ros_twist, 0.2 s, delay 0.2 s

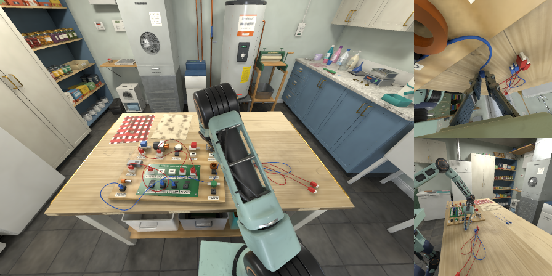R 450 -3 26, -25 -62 -74, 93 -36 -1, 13. Base. Camera 3 140 675, 73 5 -68, 6 -100 0

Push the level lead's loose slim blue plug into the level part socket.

twist: {linear: {x: 0.001, y: 0.007, z: 0.106}, angular: {x: 0.01, y: 0.03, z: 0.04}}
gripper: {position: 0.000}
cmd_vel: {linear: {x: 0.000, y: 0.000}, angular: {z: 0.00}}
